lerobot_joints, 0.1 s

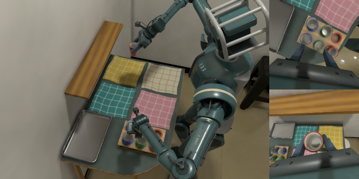R joints 123 51 -121 123 67 -54 66, 504 -172 1108, 62 15 -77, 25 -97 1, 55. L joints 67 78 -86 125 80 -62 -30, 360 275 930, 12 -24 -96, -97 -24 -6, 64. Torso joints 460. Base. Camera 239 876 2064, 14 -61 -78, -97 -26 2
{"right_j1.pos": 122.5, "right_j2.pos": 50.7, "right_j3.pos": -121.3, "right_j4.pos": 122.6, "right_j5.pos": 67.2, "right_j6.pos": -54.2, "right_j7.pos": 66.3, "right_grip.pos": 50, "left_j1.pos": 66.5, "left_j2.pos": 78.1, "left_j3.pos": -86.1, "left_j4.pos": 124.5, "left_j5.pos": 79.6, "left_j6.pos": -62.5, "left_j7.pos": -30.3, "left_grip.pos": 58, "t1.pos": 460.1, "forward.pos": 0.0, "left.pos": 0.0, "turn_left.pos": 0.0}

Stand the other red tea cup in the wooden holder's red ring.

{"right_j1.pos": 119.6, "right_j2.pos": 49.3, "right_j3.pos": -122.9, "right_j4.pos": 127.7, "right_j5.pos": 59.7, "right_j6.pos": -52.3, "right_j7.pos": 72.1, "right_grip.pos": 47, "left_j1.pos": 69.4, "left_j2.pos": 72.4, "left_j3.pos": -85.5, "left_j4.pos": 120.2, "left_j5.pos": 79.6, "left_j6.pos": -70.7, "left_j7.pos": -33.0, "left_grip.pos": 58, "t1.pos": 460.0, "forward.pos": -0.1, "left.pos": -0.1, "turn_left.pos": 0.0}
